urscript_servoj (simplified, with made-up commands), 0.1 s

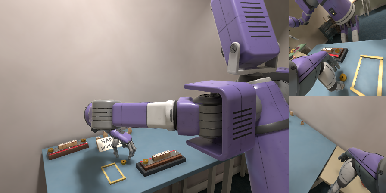R joints 25 81 11 126 -114 71 -144, 450 -351 185, 0 0 -100, 100 0 0, 96, tips 15 -12 123, 21 106 124, 4 106 125, -13 107 122. L joints 112 45 -106 63 130 -86 -118, 500 266 40, 0 0 -100, 62 79 0, 42, tips 15 -18 124, 23 -75 126, 7 -75 125, -10 -40 66. Torso joints 406. Base. Camera -280 579 561, 84 -47 -27, -49 -87 -1
right: servoj([0.4359, 1.4053, 0.1986, 2.1989, -1.9914, 1.2446, -2.5187])
right: rq_move(0)
right: set_thumb([0.015, -0.012, 0.123])
right: set_index([0.021, 0.106, 0.124])
right: set_middle([0.004, 0.106, 0.125])
right: set_ring([-0.013, 0.107, 0.122])
left: servoj([1.9483, 0.7836, -1.8472, 1.0920, 2.2689, -1.4950, -2.0650])
left: rq_move(143)
left: set_thumb([0.015, -0.018, 0.124])
left: set_index([0.023, -0.075, 0.126])
left: set_middle([0.007, -0.075, 0.125])
left: set_ring([-0.010, -0.040, 0.066])
set_torso([0.406])
set_base([0.000, 0.000, 0.0000])

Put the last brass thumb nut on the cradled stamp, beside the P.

right: servoj([0.4363, 1.4058, 0.1977, 2.1986, -1.9912, 1.2439, -2.5186])
left: servoj([1.9330, 0.7842, -1.8448, 1.0889, 2.2641, -1.4863, -2.0738])
left: rq_move(164)
left: set_thumb([0.016, -0.024, 0.123])
left: set_index([0.023, -0.071, 0.125])
left: set_middle([0.007, -0.072, 0.124])
